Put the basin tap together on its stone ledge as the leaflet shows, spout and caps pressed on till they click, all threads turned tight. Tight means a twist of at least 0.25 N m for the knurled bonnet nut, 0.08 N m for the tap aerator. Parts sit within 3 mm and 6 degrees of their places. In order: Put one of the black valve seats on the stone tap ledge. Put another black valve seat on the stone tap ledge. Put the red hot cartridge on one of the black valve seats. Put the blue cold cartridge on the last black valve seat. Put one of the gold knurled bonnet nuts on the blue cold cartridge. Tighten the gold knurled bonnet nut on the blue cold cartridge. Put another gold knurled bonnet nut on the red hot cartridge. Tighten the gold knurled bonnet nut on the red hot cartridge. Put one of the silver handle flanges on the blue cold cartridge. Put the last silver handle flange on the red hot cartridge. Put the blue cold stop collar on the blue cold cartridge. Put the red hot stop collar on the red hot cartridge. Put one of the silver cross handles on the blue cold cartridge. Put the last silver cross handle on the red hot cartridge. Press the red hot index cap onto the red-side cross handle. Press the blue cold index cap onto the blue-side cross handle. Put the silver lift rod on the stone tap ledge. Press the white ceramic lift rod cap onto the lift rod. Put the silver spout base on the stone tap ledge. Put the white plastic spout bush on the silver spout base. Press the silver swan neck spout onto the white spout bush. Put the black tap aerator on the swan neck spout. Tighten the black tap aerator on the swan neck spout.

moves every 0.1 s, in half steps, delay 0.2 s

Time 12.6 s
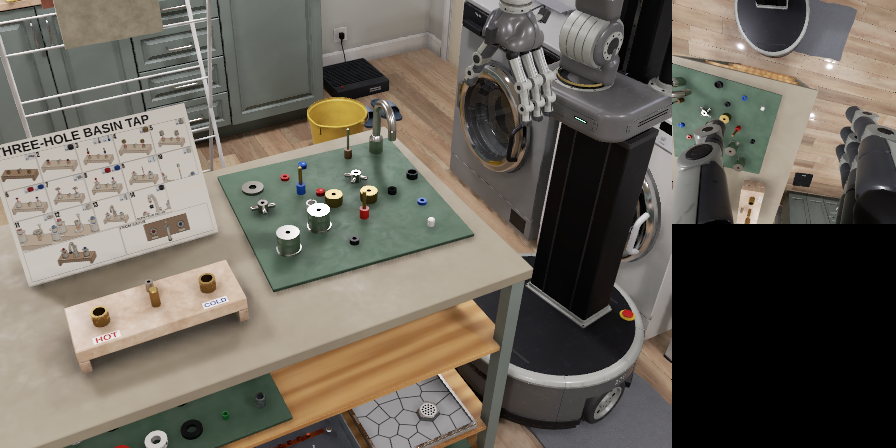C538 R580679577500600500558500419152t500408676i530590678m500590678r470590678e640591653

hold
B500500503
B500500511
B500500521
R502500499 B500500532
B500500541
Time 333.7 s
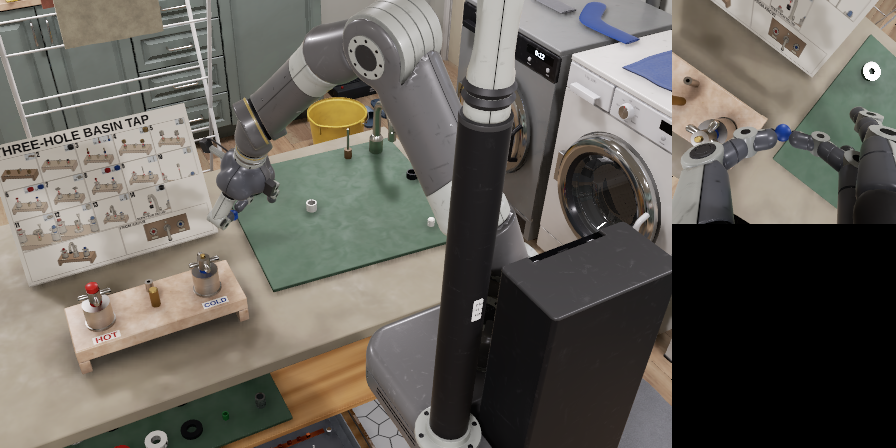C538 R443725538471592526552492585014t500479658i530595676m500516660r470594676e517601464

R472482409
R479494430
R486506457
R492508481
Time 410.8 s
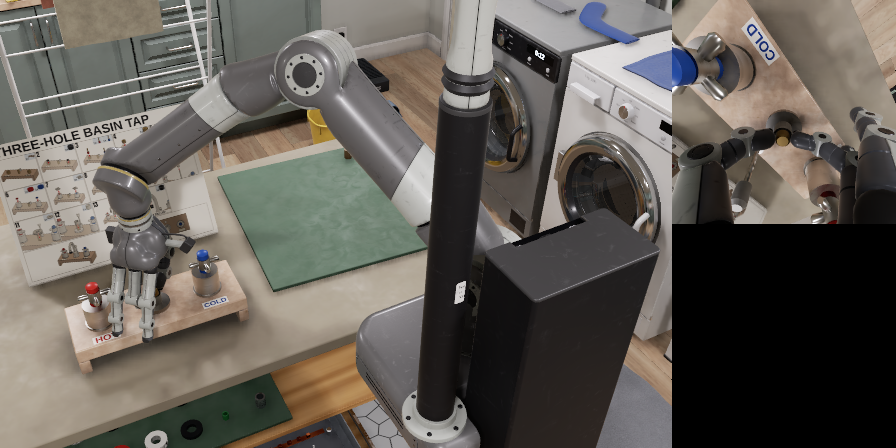C538 R409745505501600503474503403021t500476658i530595677m500520660r470595676e491623492

Ri500521487r500517491
Ri500520487r500516490
Rt500501500i500515489r500513490
Ri500509493r500512490
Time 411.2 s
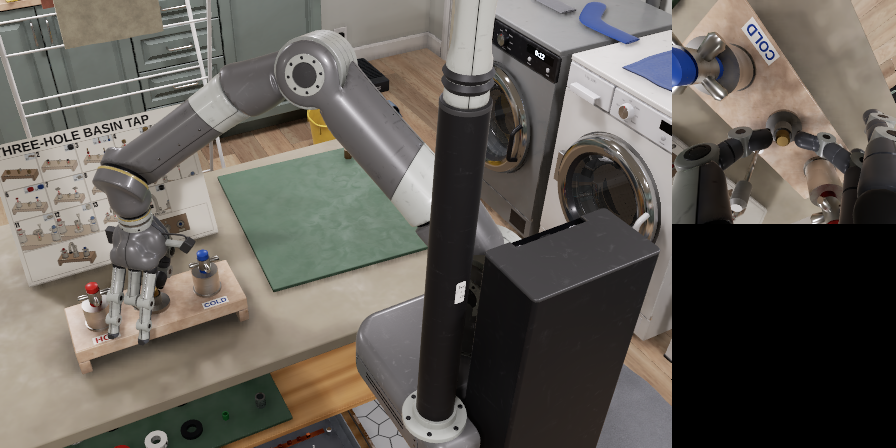C538 R409745505501600503474503403026t500474658i530614665m500523660r470611668e491623492

Ri500505495r500509493
hold
R500494500i500502498r500502498
R500482500
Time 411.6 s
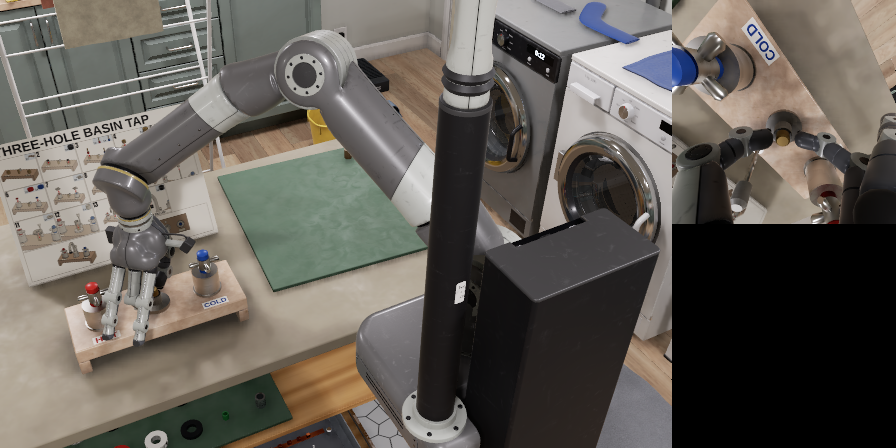C538 R409745505501600503474503403025t500475658i530623659m500523660r470624658e491623492

R500462500
R502440499r500501499
R502426499
R500422500
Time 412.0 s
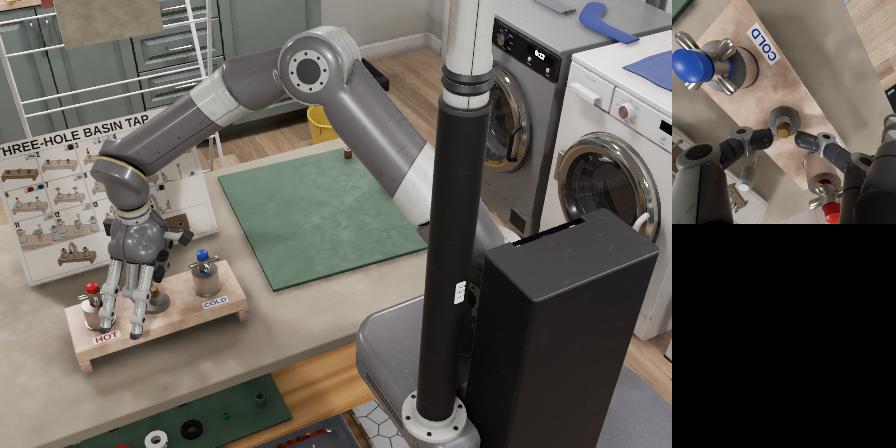C538 R409737505501600503474503403025t500475658i530625657m500523660r470624657e494620490

R500434500
R500456500
R500478500
hold
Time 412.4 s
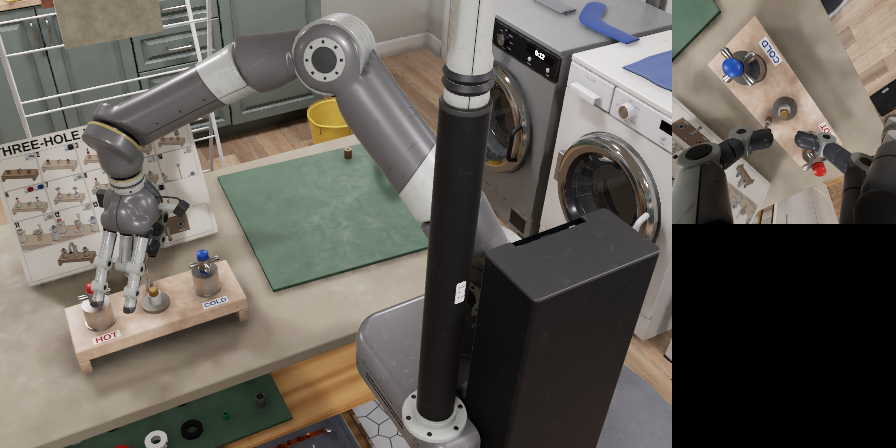C538 R409723505500600503474503403025t500475658i530625657m500523660r470625657e498615488

R500498500
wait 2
Rt500497503i500498502m500502503r500498502
Rt500484514i500491508m500516513r500491508
Rt500462520i500479515m500541519r500479515
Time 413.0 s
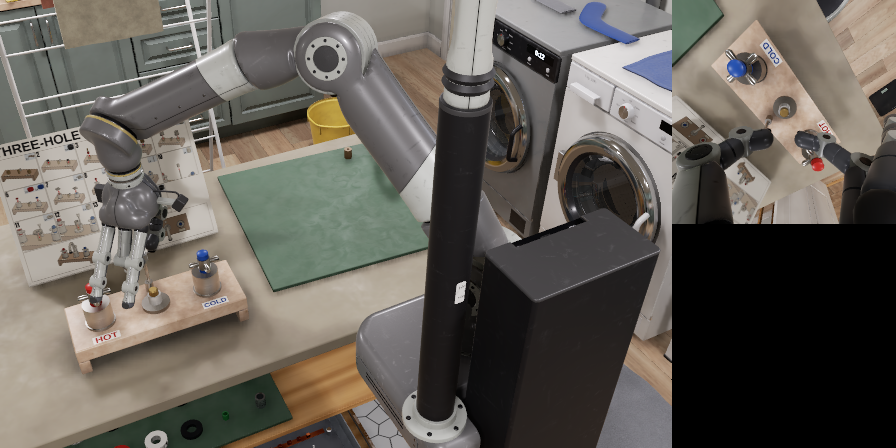C538 R409722505501600503474503403026t500474659i530624657m500524661r470624657e498615488

Rt500446516i500471518m500552515r500472518
Rt500448505i500474514m500545505r500475514
Rt500469499i500485507
Rt500483496m500515498
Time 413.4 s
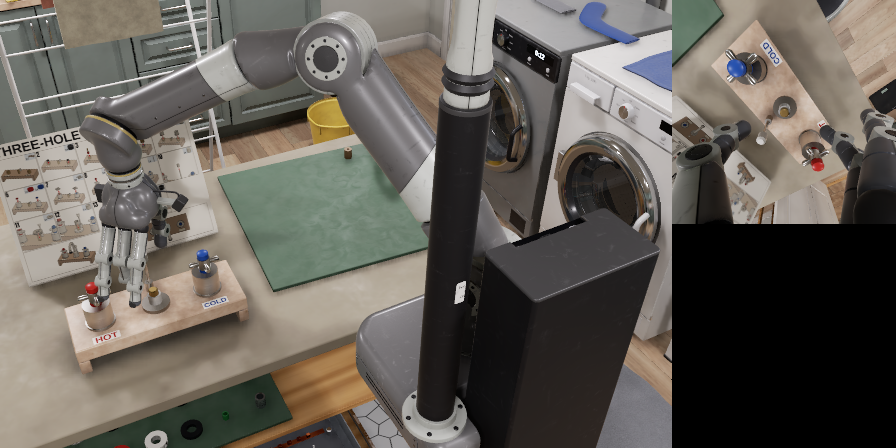C538 R409722505501600503474503403129t500424680i530597675m500576681r470598675e498615488

hold
Rm500504499
R503498505500504500500t500506499i500491500m500491499r500491500
R509498513500510500500t500511499i500487500m500488499r500487500
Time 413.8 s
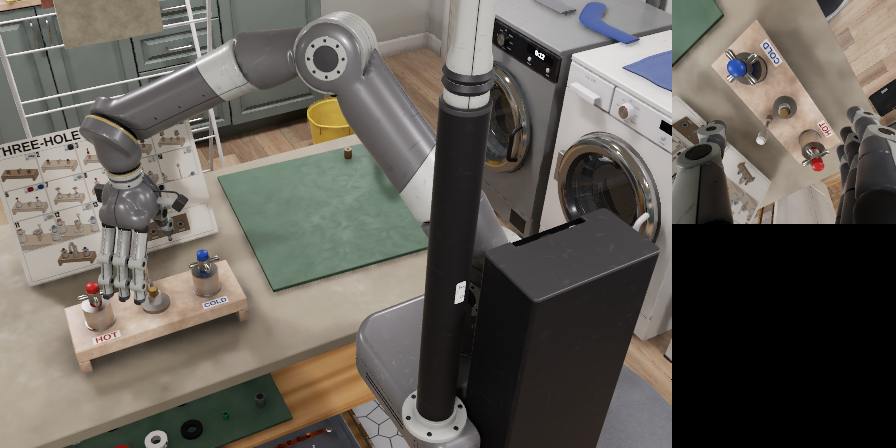C538 R409722505501600503474503403152t500409677i530591678m500591678r470591678e498615488

R523496526501520502500t500511500i500488500m500489500r500489500
R537492544502534504500t500509499i500489499m500489499r500490499
R548490556502544504500t500507500i500488500m500488500r500489500
R553488562502550504500t500507500i500488500m500488500r500489500
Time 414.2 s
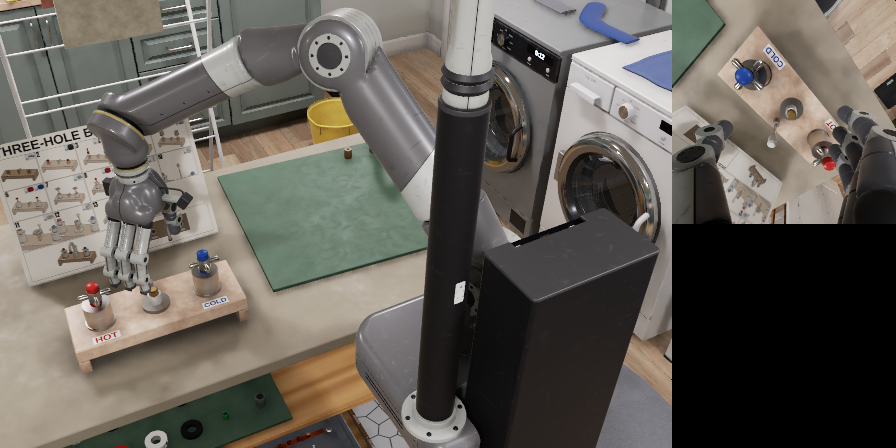C538 R413721511500600504459503409132t500420676i530576678m500576678r470577678e502613488

R555490566502554504500t500507500i500487500m500488500r500488500
R558492567502554504500t500507499i500488500m500488500r500489500
R558492567502554504500t500508499i500488500m500488500r500489500
R558494567502554504500t500509499i500488500m500488500r500488500
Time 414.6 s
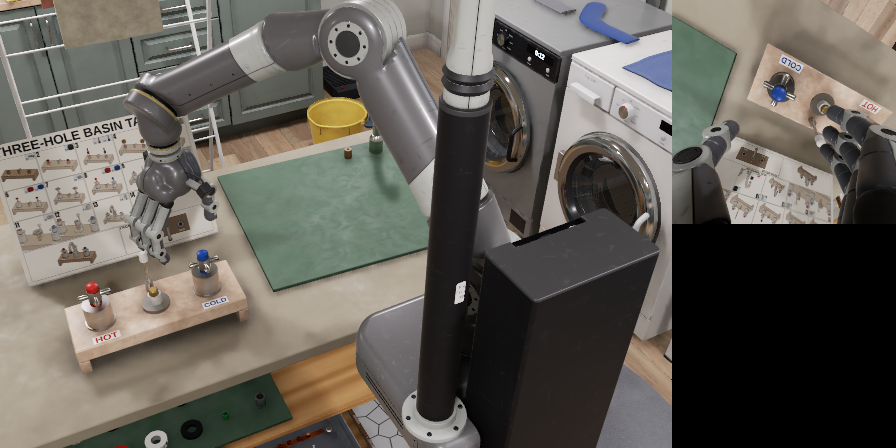C538 R425719526499600505426503432109t500428676i530560678m500560678r470562678e509608488

R556494568502554504500t500510500i500488500m500488500r500488500
R556496568502554504500t500510500i500488500m500488500r500488500
R556494568502554504500t500511500i500488500m500488500r500488500
R558494567502554504500t500511500i500488500m500488500r500488500
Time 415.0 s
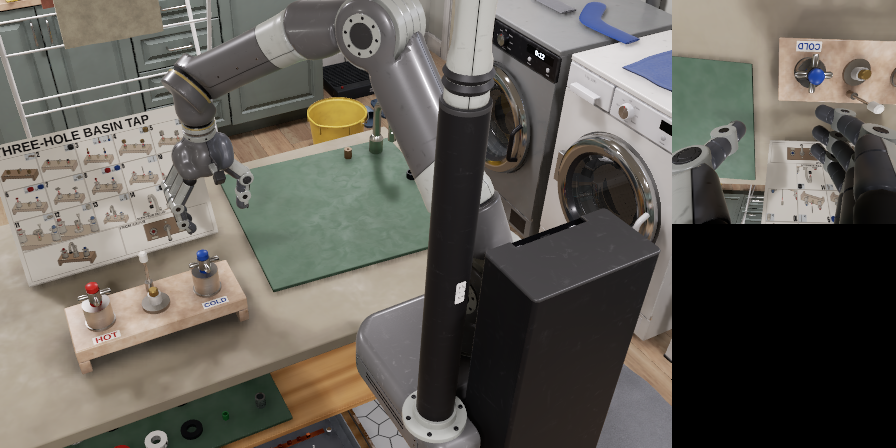C538 R438718541498600507405500469084t500438676i530546678m500546678r470548678e515606489

R558494567503554505500t500511500i500495500m500490500r500488500
R556496568501554506500t500512500i500495500m500495500r500495500
R556494568501554506500t500512500i500496500m500497500r500495500
R556494568501554506500t500512500
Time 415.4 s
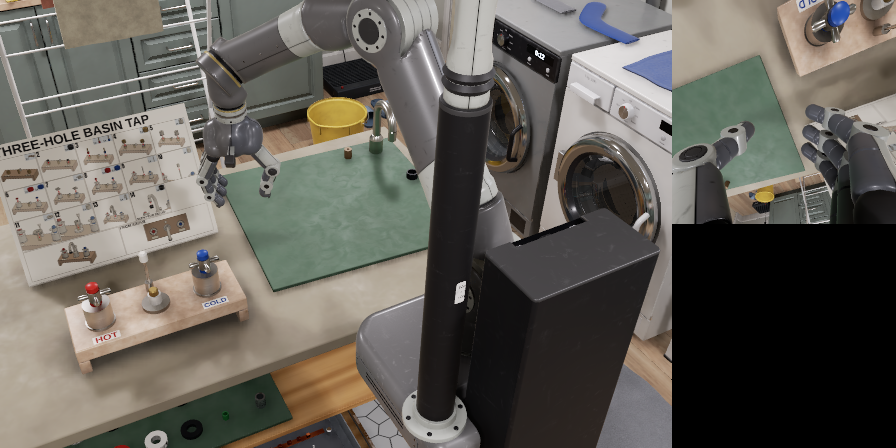C538 R450717556497600509401496511060t500451676i530536678m500534678r470535678e518605490

R555494566501554506500t500503500i500499500r500499500
R558496567501554506500t500504499i500497499m500497499r500496499
R557496569502554508500t500503500i500499500m500499500r500499500e503504510
R556494568502554508500t500505500e502506512
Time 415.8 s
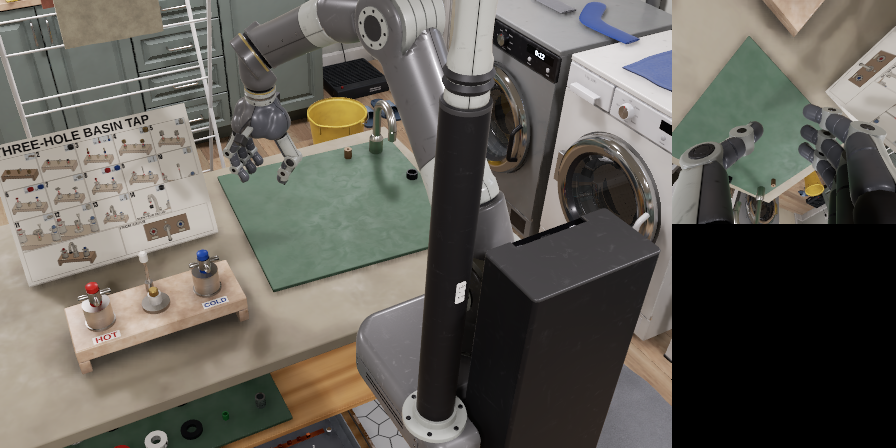C538 R463715571497599510414492551050t500459676i530533678m500533678r470533678e521606494

R555494566501554506500r500501500
R558494567501554506500t500504500i500498500m500498500r500498500
R558496567502554508500t500509498i500495499m500495499r500495499
R555494566500552509500t500501500i500501500m500501500r500501500
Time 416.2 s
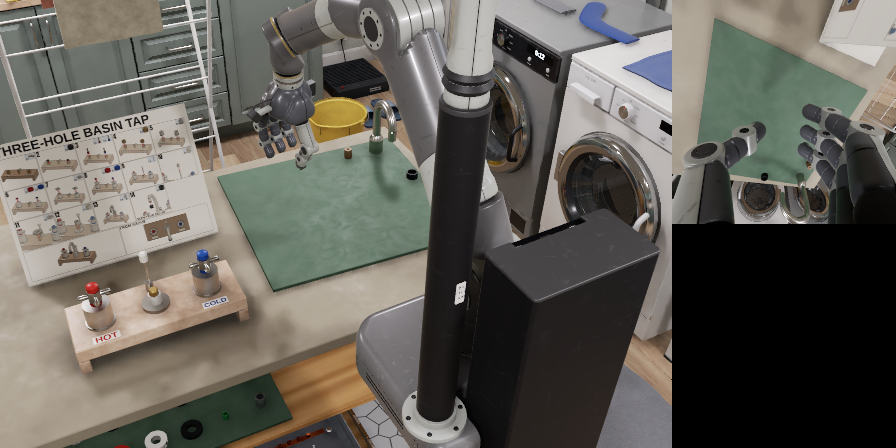C538 R475714586496599513444487582044t500464676i530532678m500532678r470532678e522608498

R556494568500552509500r500502500
R556496568500554509500
R558496567501554511500
R558494567501554511500
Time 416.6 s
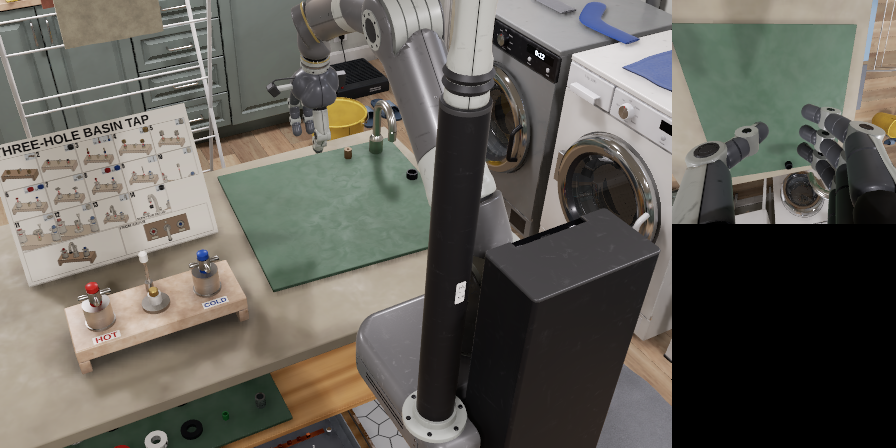C538 R487713601495599514482485597043t500466675i530532678m500532678r470532678e522611504

R558494567500554509500
R556496568500552509500
R556496568501552511500
R556494568501554511500
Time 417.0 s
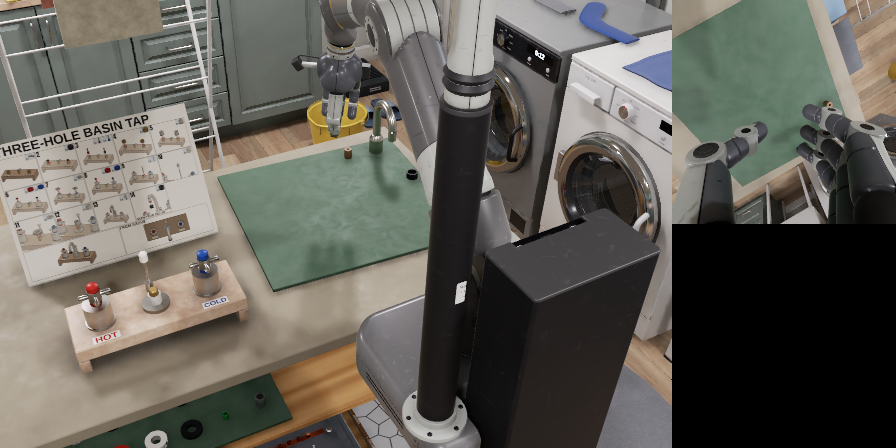C538 R500712617494599516524486596044t500466676i530532678m500532678r470532678e524617512

R558494567501554511500
R556496568499554512500
R556494568499552512500
R556494568499552512500
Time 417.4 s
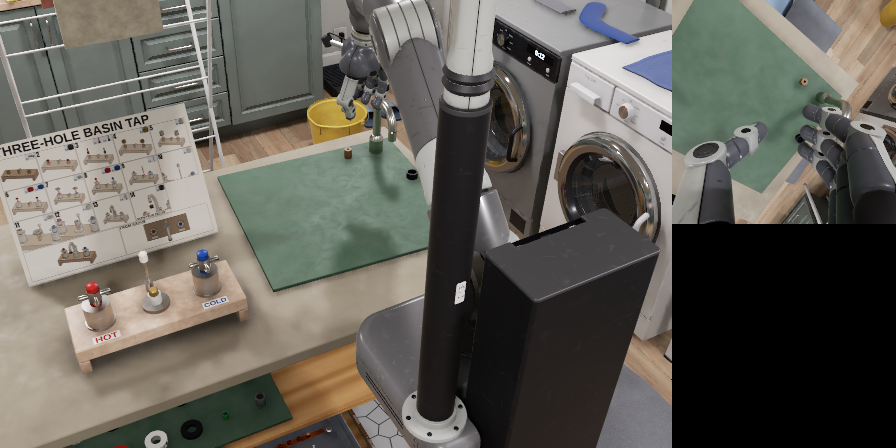C538 R512711632493598518563490577044t500466676i530532678m500532678r470532678e526626522

R554498564501552511500
R550502560501548511500
R539506547500536509500
R527510529501522506500
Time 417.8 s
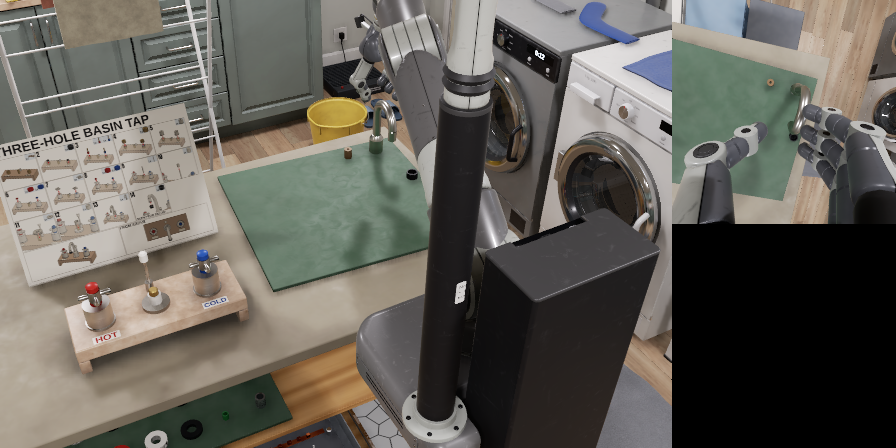C538 R523710645492598520586496551044t500466676i530532678m500532678r470532678e529635531

R512508514502512504500
R502502504
hold
hold
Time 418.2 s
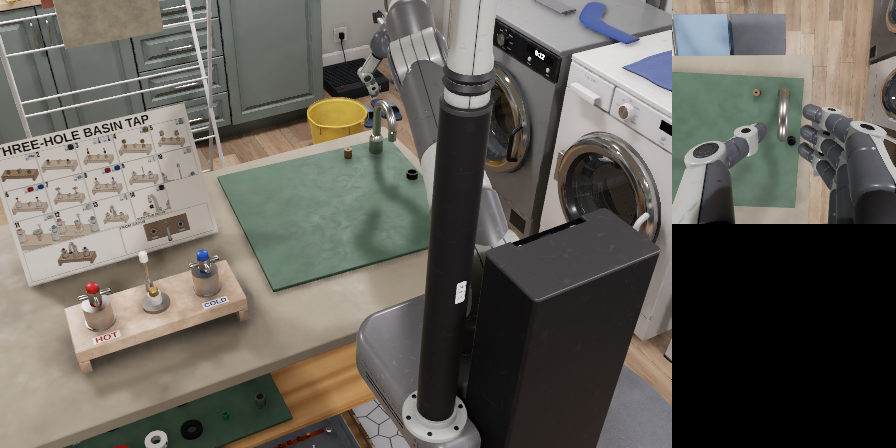C538 R527712650491597521593500537044t500466676i530532678m500532678r470532678e534644537

R500500500
hold
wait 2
R502512495
R502528492
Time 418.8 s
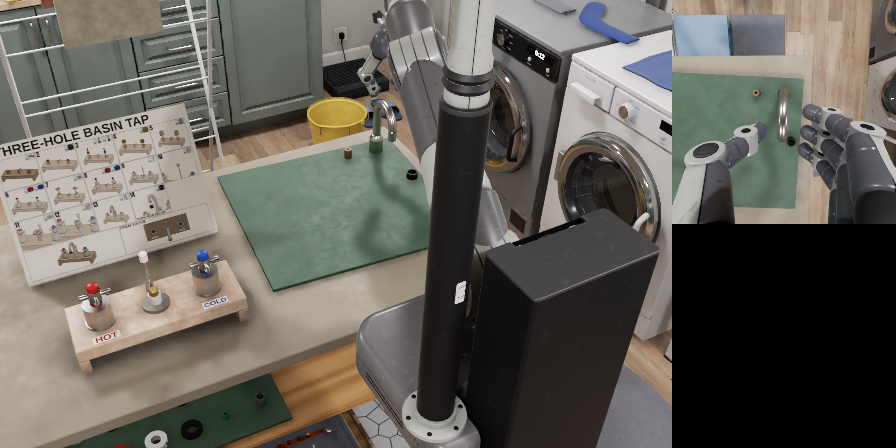C538 R527712650491597521593500537044t500466676i530532678m500532678r470532678e534643537

R501542493
R499550494
R500544496
R501528497
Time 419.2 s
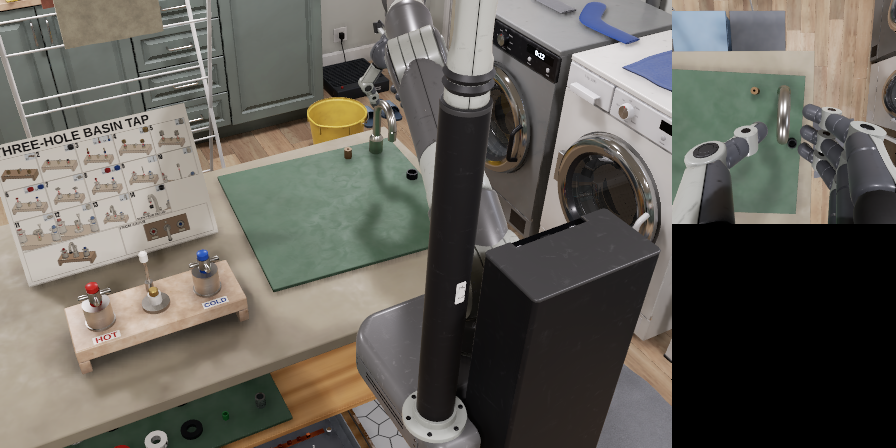C538 R528721649491597521593500537044t500466676i530532678m500532678r470532678e532642536

R502512499
R500504500
hold
Rt500504500i500496500m500496500r500496500
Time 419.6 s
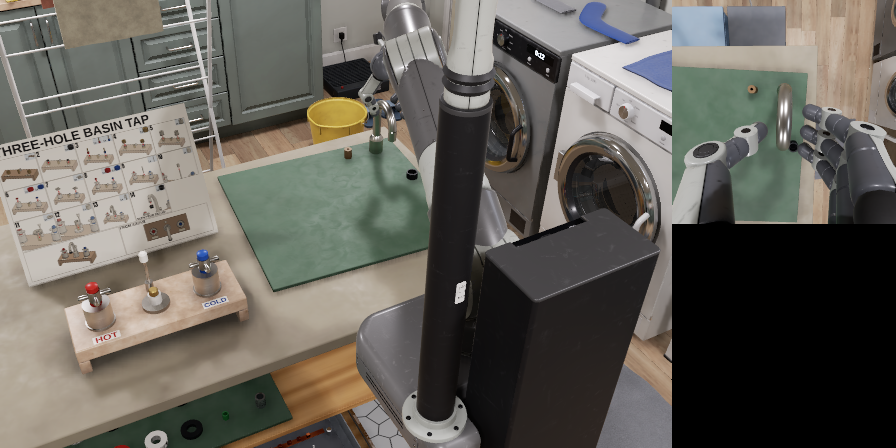C538 R528724649491597521593500537044t500466676i530532678m500532678r470532678e532643536

Rt500511500i500488500m500488500r500488500
Rt500511500
Rt500511500i500488500m500488500r500488500
Rt500502500i500499500m500499500r500499500
Rt500507498i500496499m500496499r500496499
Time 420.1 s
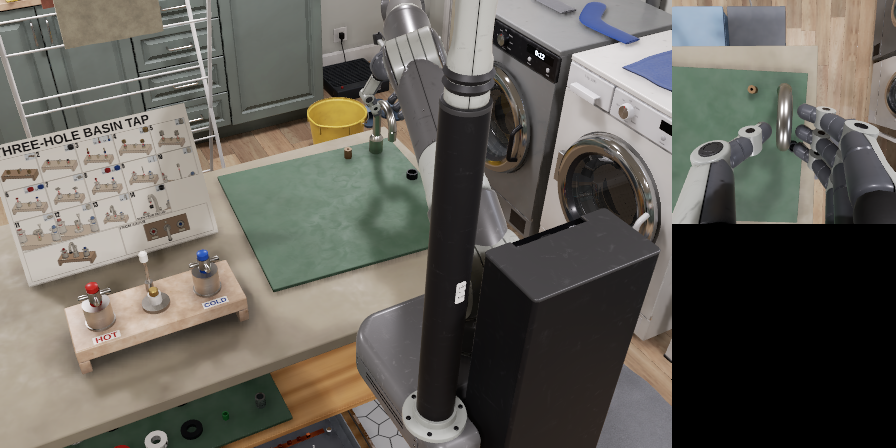C538 R528724649491597521593500537025t500475676i530522678m500522678r470522678e532643536

Rt500516494i500492497m500492497r500492497
Rt500526488i500486495m500485495r500486495
Rt500525488i500486495m500485495r500486495
Ri500486495
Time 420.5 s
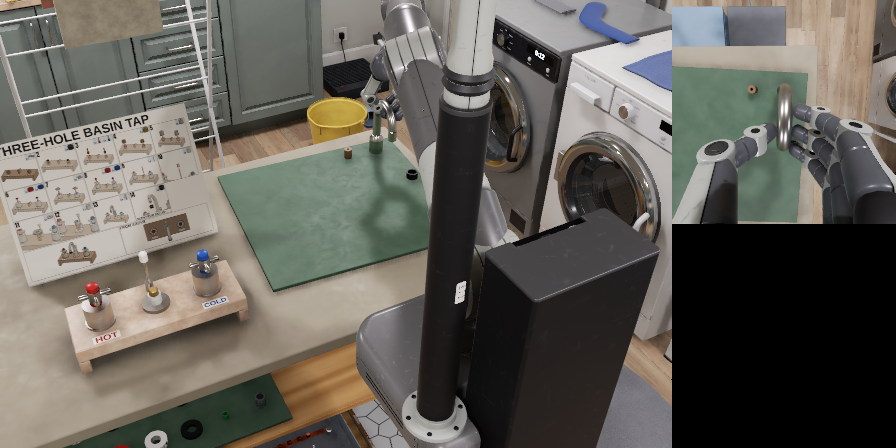C538 R528725649491597521593500537016t500480675i530518677m500519678r470518677e532643536

Rm500485495
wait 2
R500484500
R499464498500498500500
R496436493
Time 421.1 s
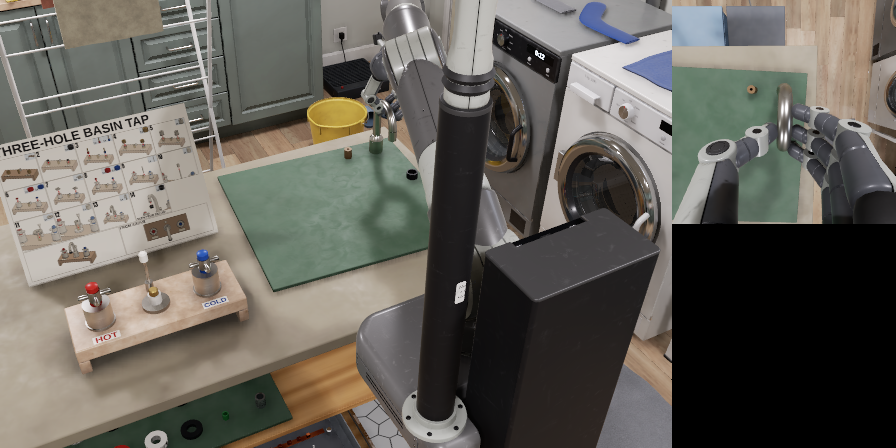C538 R528724649492597521593500537015t500481674i530518677m500519678r470517677e532643536

R489420483
R472432460
R456458438
R441472423499500498500m500484493
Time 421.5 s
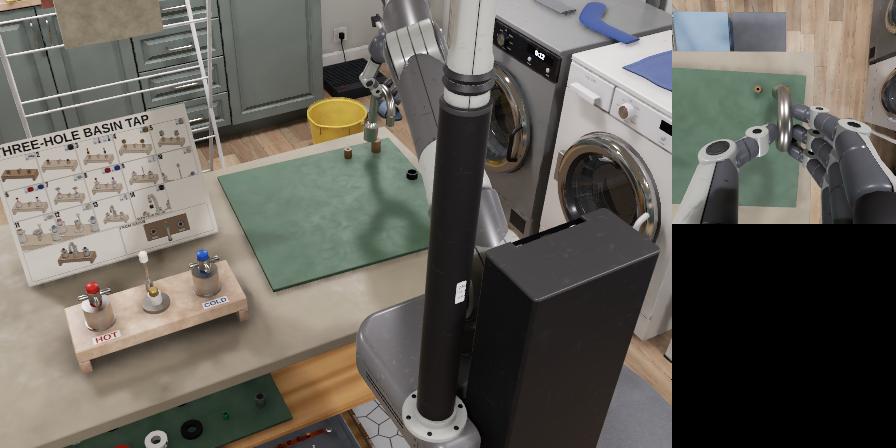C538 R525710645492597521593500538015t500481674i530517677m500519678r470517677e530635531

R437478416498500496500
R438482413
R439482415499500498500
R439482415
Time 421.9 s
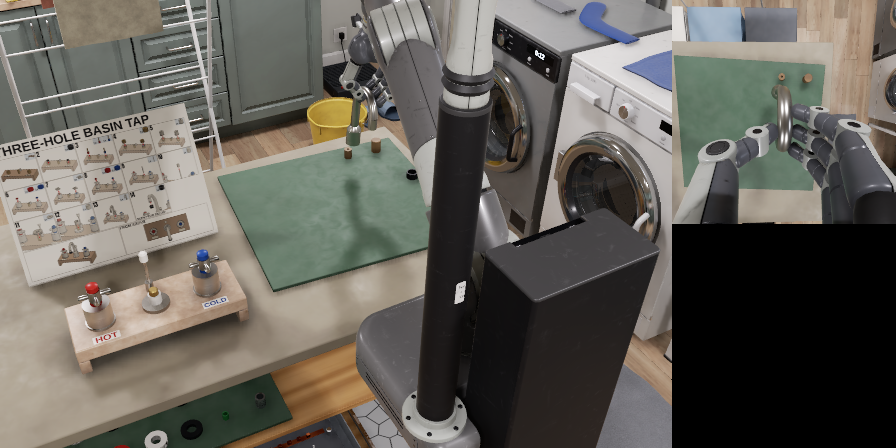C538 R512705626493597521593499538015t500481674i530517677m500519678r470517677e523619515

R437482416498498496500
R436482414
R437482416
R439482415499500498500
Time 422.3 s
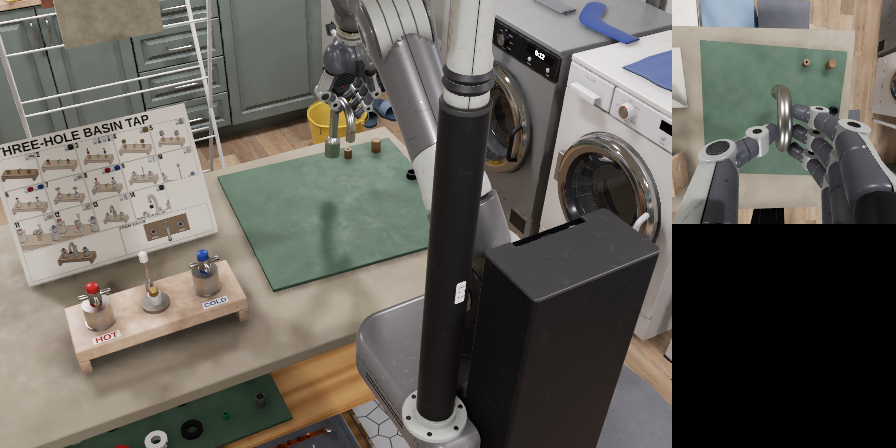C538 R498701607494598521592497538015t500481674i530517677m500519678r470517677e519609499

R439482415498500496500
R437482416
R437482416499500498500
R437482416501500497500
